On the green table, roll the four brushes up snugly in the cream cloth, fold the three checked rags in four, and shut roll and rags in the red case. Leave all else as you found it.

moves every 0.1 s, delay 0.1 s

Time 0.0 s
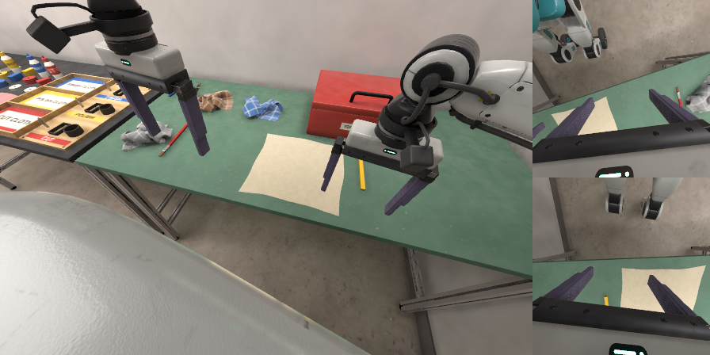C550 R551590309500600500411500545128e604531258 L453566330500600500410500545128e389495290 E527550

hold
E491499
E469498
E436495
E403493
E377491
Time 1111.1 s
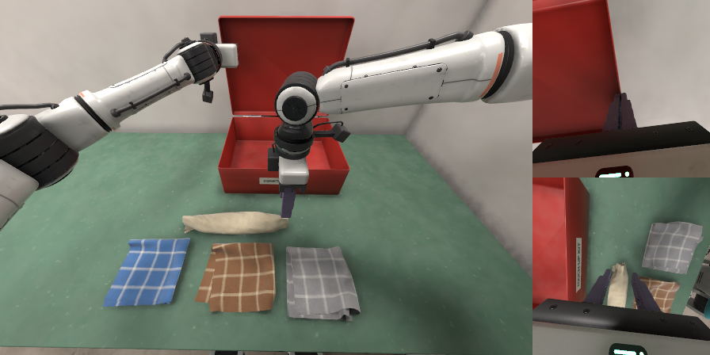C546 R512597320500600500498500400049e581510296 L467534424502510600400500502003e419540300 E500546

hold
L502499501
L502499502
L502499502
L502499502
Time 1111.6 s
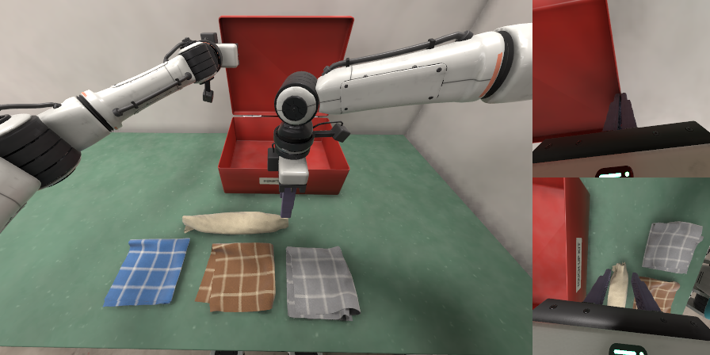C546 R512597320500600500498500400049e581510296 L467534426502509600400500502003e419540300 E500546

L502499502
L502499502
L502499502
L502499502
L502499502
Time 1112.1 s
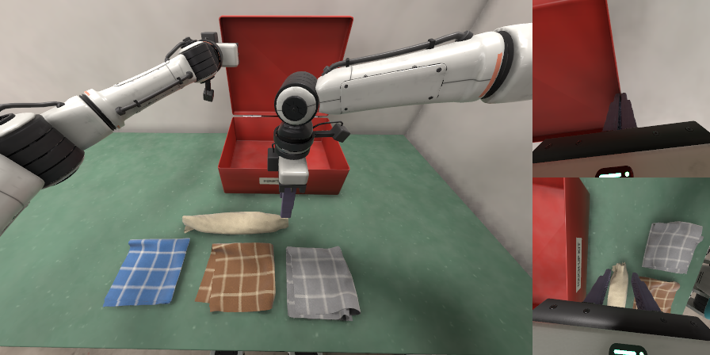C546 R512597320500600500498500400049e581510296 L467534427502509600400500502003e421540300 E500546

hold
L502499501
L502499502
L502499502
L502499502
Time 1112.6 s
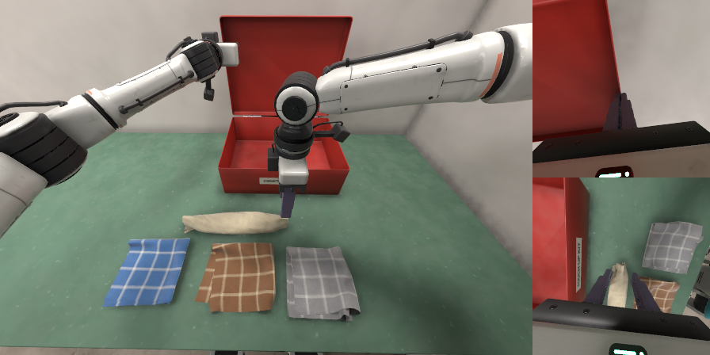C546 R512597320500600500498500400049e581510296 L467534428502509600400500502003e422539301 E500546

L502499502
L502499502
L502499502
hold
L502499501
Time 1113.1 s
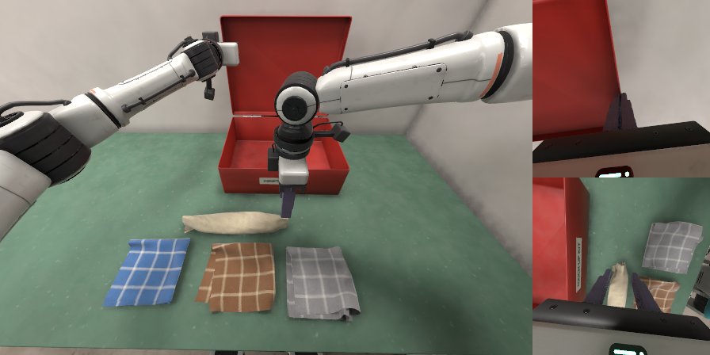C546 R512597320500600500498500400049e581510296 L467534429502509600400500502003e423539301 E500546

L502499502
L502499502
L502499502
L502499502
L502499502
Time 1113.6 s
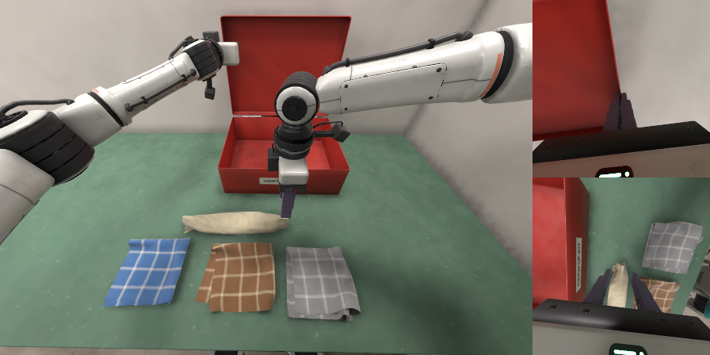C546 R512597320500600500498500400049e581510296 L467534430502509600400500502003e424539301 E500546

L502500502
hold
L501500500
hold
hold
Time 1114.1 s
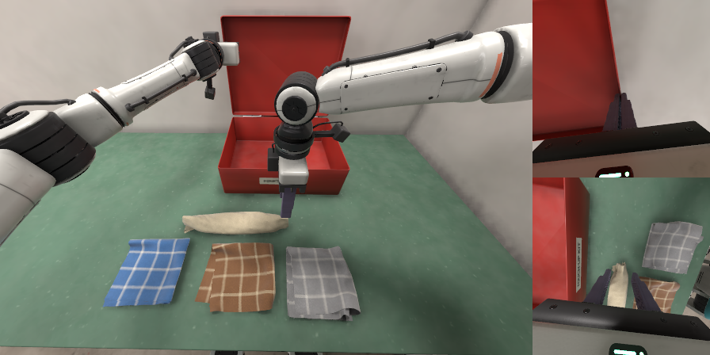C546 R512597320500600500498500400049e581510296 L467534431502509600400500502003e425539301 E500546

L502500500500500500500
hold
hold
L500500500500500500500
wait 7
L501500500501501501523
L502500500
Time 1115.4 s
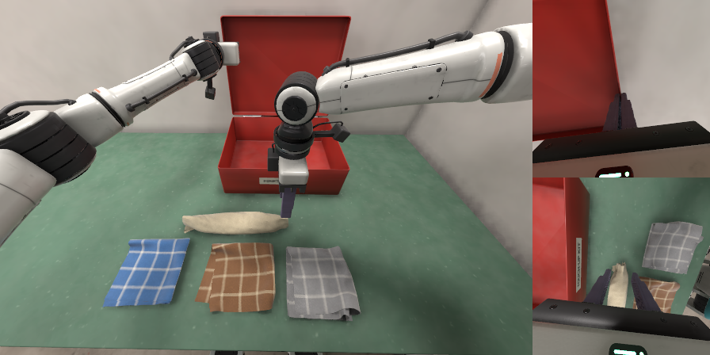C546 R512597320500600500498500400049e581510296 L467534431502509600400500502003e425539301 E500546

hold
hold
hold
hold
hold
